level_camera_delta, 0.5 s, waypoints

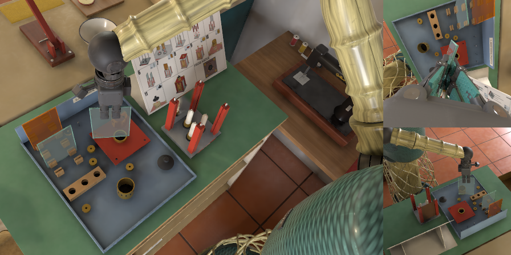R -91 764 490, -3 100 1, -19 -2 98, 3. Base. Camera 1056, 14 85 51, 99 -17 0

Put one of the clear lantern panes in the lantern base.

R644444553498570503497 B500500500
